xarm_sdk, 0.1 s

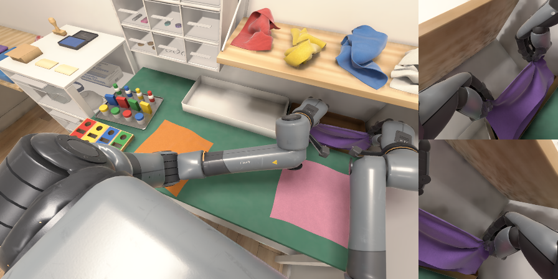R 652 -232 152, 54 -2 -84, 84 -4 54, 0, tips 16 46 121, 25 58 124, 6 58 124, -13 53 121. L 621 -51 152, 51 -10 -85, -84 16 -52, 0, tips 17 -46 120, 24 -58 124, 6 -56 124, -13 -53 121. Base. Camera 111 37 611, 48 29 -83, 52 -85 0
right.set_servo_cartesian([652.3, -232.4, 152.1, 147.4, -0.4, 87.5])
right.set_gripper_position(0)
right.move_thumb(16.5, 46.4, 120.5)
right.move_index(24.5, 58.2, 123.9)
right.move_middle(5.6, 58.0, 124.1)
right.move_ring(-13.1, 53.2, 121.2)
left.set_servo_cartesian([621.3, -51.5, 151.6, -148.4, -0.4, -100.7])
left.set_gripper_position(0)
left.move_thumb(16.5, -45.8, 120.3)
left.move_index(24.5, -57.6, 124.1)
left.move_middle(5.6, -56.0, 123.5)
left.move_ring(-13.1, -52.6, 121.3)
base.move(0.0, 0.0, 0.0)

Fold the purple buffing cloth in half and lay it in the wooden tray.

right.set_servo_cartesian([652.0, -232.7, 152.6, 147.4, -0.4, 87.5])
right.move_thumb(21.5, 72.1, 106.1)
right.move_index(22.6, 38.7, 115.0)
right.move_middle(5.6, 48.3, 119.6)
right.move_ring(-13.2, 53.1, 121.2)
left.set_servo_cartesian([621.0, -51.0, 151.9, -148.4, -0.3, -100.8])
left.move_thumb(21.7, -70.9, 106.0)
left.move_index(22.5, -37.8, 115.0)
left.move_middle(5.6, -47.9, 119.3)
left.move_ring(-13.1, -52.5, 121.3)
base.move(5.9, 0.0, -0.1)
